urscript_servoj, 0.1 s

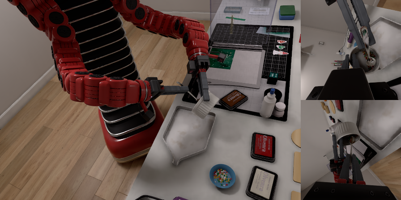R joints -34 16 18 15 -96 30 55, 600 210 130, -5 88 -47, -50 -43 -75, 7. L joints 18 4 22 28 79 -17 -102, 667 252 128, 88 -34 -32, -39 -15 -91, 9. Torso joints 605. Camera 1073 23 646, -68 10 -72, 34 92 -19
servoj([-0.5866, 0.2710, 0.3073, 0.2618, -1.6718, 0.5179, 0.9573]) # right
rq_move(233) # right
servoj([0.3179, 0.0678, 0.3873, 0.4824, 1.3835, -0.2898, -1.7776]) # left
rq_move(226) # left
set_torso([0.605])

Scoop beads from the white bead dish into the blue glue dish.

servoj([-0.6808, 0.2998, 0.3465, 0.2566, -1.8027, 0.5495, 0.9652]) # right
rq_move(254) # right
servoj([0.3188, 0.0675, 0.3873, 0.4830, 1.3844, -0.2892, -1.7785]) # left
rq_move(255) # left
